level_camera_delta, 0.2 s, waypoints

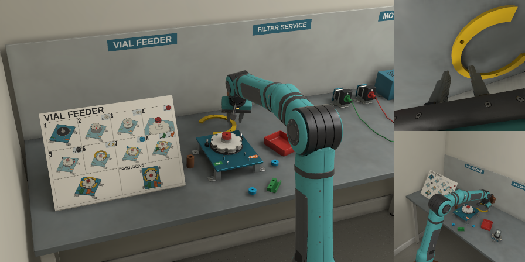R 169 982 1667, 0 91 42, -100 0 1, 36. Camera 1012, 1 53 85, 100 -2 0

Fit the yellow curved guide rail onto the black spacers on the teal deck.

R500506499500499500500
